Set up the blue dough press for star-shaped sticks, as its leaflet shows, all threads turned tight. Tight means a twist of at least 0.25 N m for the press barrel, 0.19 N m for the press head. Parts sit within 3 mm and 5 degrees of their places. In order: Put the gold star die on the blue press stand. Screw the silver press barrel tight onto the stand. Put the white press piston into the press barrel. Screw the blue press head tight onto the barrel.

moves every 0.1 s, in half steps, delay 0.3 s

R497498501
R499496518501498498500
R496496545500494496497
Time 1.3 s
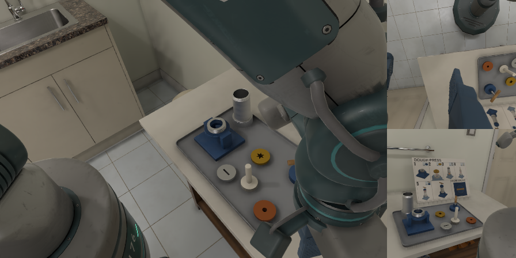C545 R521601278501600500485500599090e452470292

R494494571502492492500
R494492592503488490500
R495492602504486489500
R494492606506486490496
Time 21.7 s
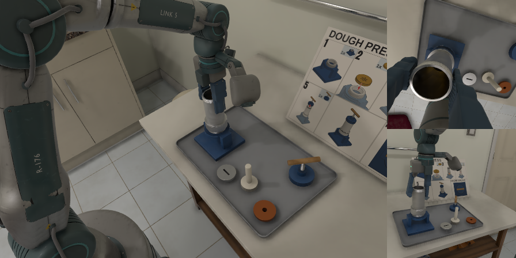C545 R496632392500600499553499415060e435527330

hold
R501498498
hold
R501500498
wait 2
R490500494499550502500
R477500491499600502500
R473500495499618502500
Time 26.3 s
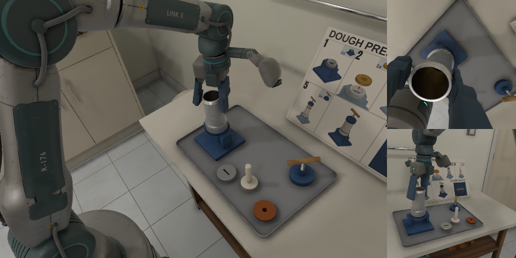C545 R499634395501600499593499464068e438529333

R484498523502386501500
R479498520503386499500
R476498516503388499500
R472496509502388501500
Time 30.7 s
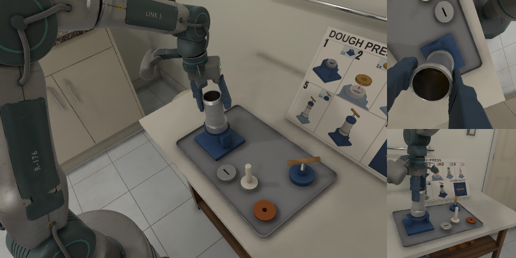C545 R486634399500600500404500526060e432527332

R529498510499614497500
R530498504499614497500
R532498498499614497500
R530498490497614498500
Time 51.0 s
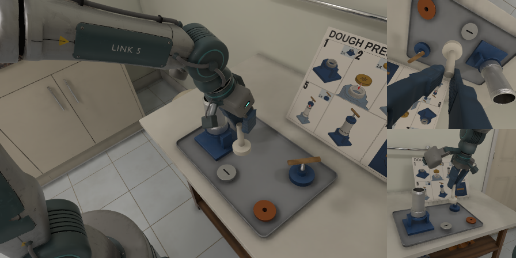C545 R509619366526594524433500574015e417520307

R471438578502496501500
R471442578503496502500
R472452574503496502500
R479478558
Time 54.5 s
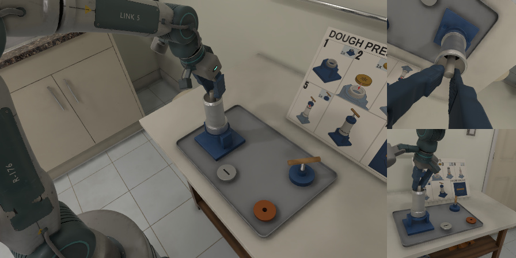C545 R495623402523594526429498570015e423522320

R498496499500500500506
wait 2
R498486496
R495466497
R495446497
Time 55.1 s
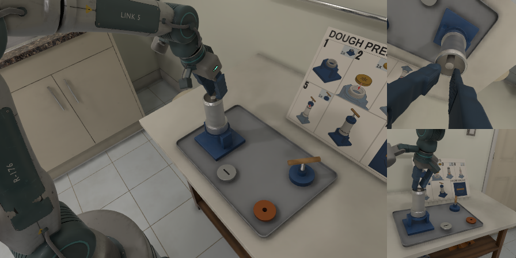C545 R495623402523594526429498570021e423522320

R494436494
R496446495
R498474496
hold
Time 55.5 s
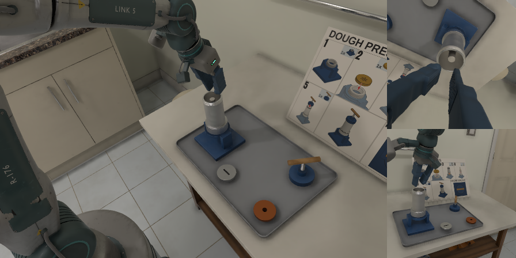C545 R494617402523594526429498570021e421521318

hold
hold
R516508482499508502500
R538520464497518505503
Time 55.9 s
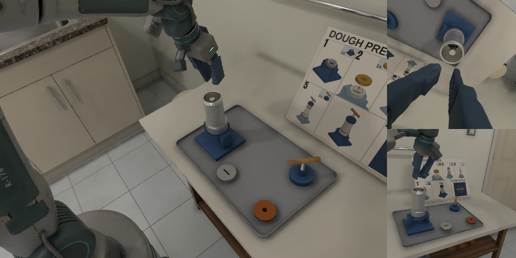C545 R494610401523594526429498570021e420521316

R558532451494524510500
R566536444494528513505
R569538439494532513500
R569540436493532512500
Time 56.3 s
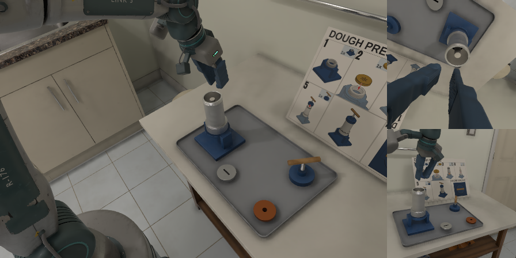C545 R498613398523595523434497575021e422521317

R569540439491532511500
R569540439492532509504
R570540437494532510500
R570540437494530510500
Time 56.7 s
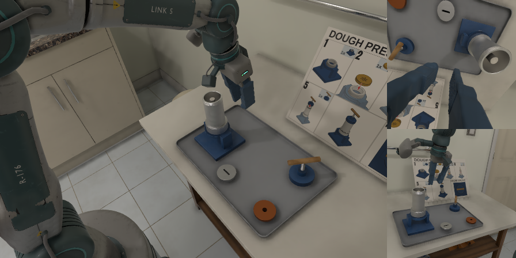C545 R513622385517598515453495588026e432524321

R569540439493530512500
R568542441493528512504
R567546442494526510500
R559548449495524509500
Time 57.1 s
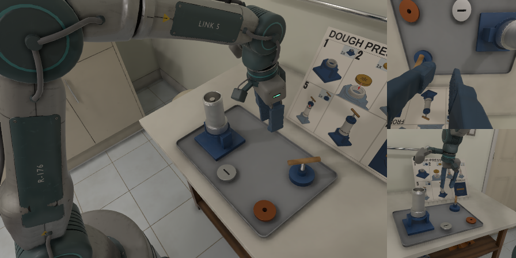C545 R529631372510599507475496597030e446529324

R541548464494518506500
R521542480496508502500
R507524492498502499500
hold
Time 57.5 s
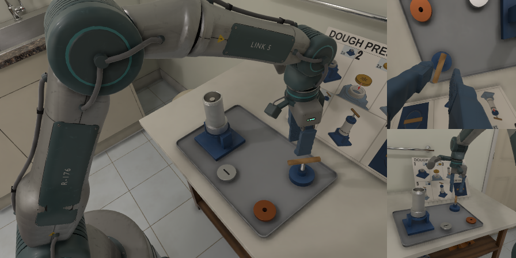C545 R543642360501600502496498600034e462538325

hold
hold
R498522496
R498544496500498500500
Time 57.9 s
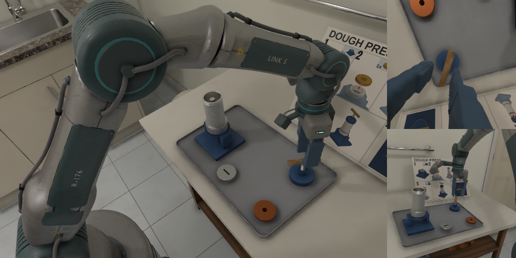C545 R546648357500600500500500600034e466541326

R499550495
R500538493501498498500
R497522493
hold
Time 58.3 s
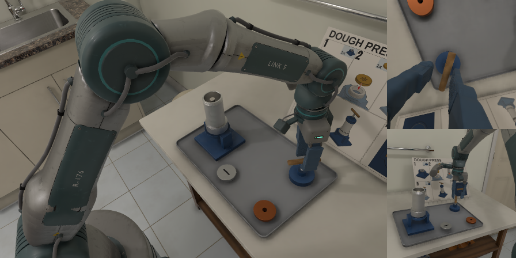C545 R546653357500600500499500600034e468543326

hold
R499498497500500500466
hold
hold
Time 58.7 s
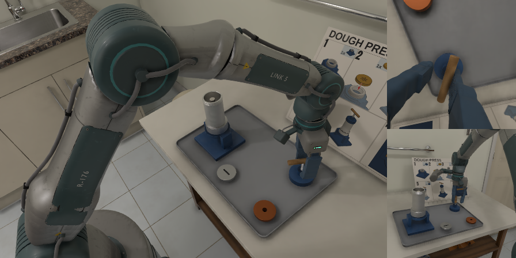C545 R546659356500600500498500600034e470544326

hold
hold
hold
hold
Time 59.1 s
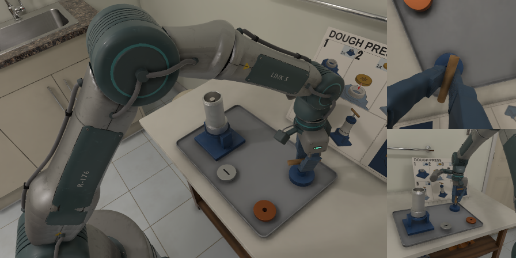C545 R546659356500600500498500600011e470544326

hold
R498470499
R497440501
R493412503502496501500
R486400508502490501500
R474398517500478500500
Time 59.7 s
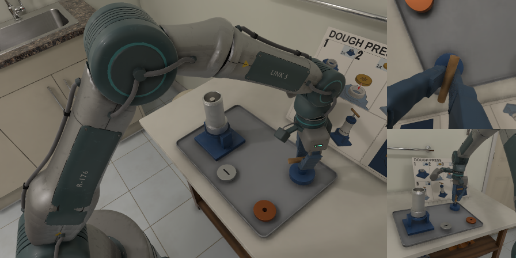C545 R546657356500600500498500600011e469544326

R460406527500464500500
R446420542499450502500
R437432551499442502500
R429442555499434502500
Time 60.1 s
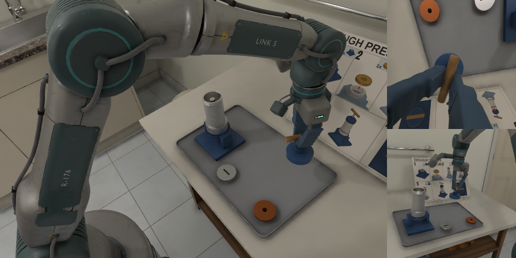C545 R543637358501600500490500599011e461537324

R424450557502430501500
R422454560502428501500
R422454560501426503500
R422454560499426502500
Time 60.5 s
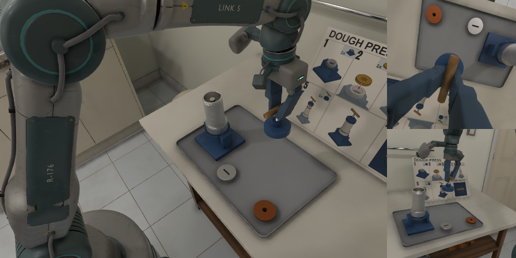C545 R529621371501600499443501582011e450531325

R423454559499426502500
R423454559501426503500
R424456560501424503500
R424456560502424501500
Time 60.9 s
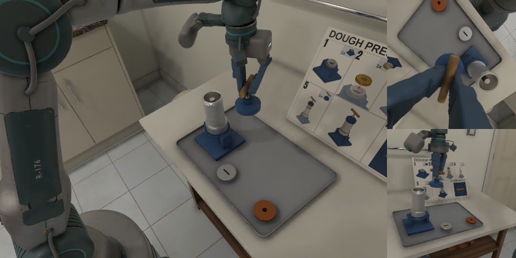C545 R512612384501600499408501540011e439527326

R422460560502424501500
R423478559502426501500
R430502554500432500500
R454526533500456500500
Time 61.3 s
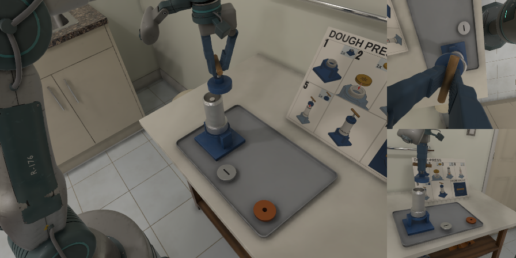C545 R496602398501600500401501483011e432526328

R480540514502482501500
R496528500
hold
R498496496500500500500
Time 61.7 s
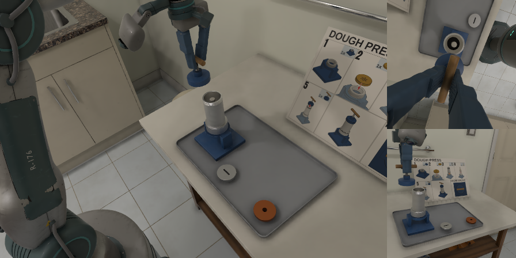C545 R483605408501600500417501445011e428526331

hold
R500498496498500499500
R516498477494500494500
R529502459491500492500
